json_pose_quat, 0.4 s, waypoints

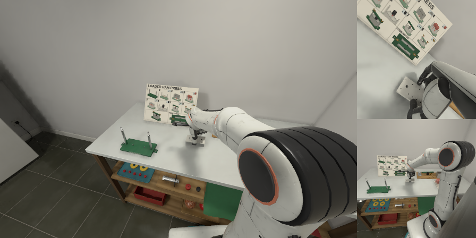R 609 14 39, -2 -7 -100, 96 -28 0, 31, tips 23 31 159, 23 102 160, 9 64 90, -14 61 80, -31 59 73. Base. Camera 29 152 625, 81 -4 -59, -5 -100 0
{"arm": {"position": [0.609, 0.014, 0.039], "rotation": [0.021, 0.799, 0.601, -0.028], "gripper": 0.031, "thumb": [0.023, 0.031, 0.159], "index": [0.023, 0.102, 0.160], "middle": [0.009, 0.064, 0.090], "ring": [-0.014, 0.061, 0.080], "little": [-0.031, 0.059, 0.073]}, "base": [0.000, 0.000, 0.000]}

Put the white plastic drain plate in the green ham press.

{"arm": {"position": [0.611, 0.023, 0.058], "gripper": 0.015, "thumb": [0.023, 0.038, 0.157], "index": [0.024, 0.095, 0.158], "middle": [0.009, 0.064, 0.089]}}
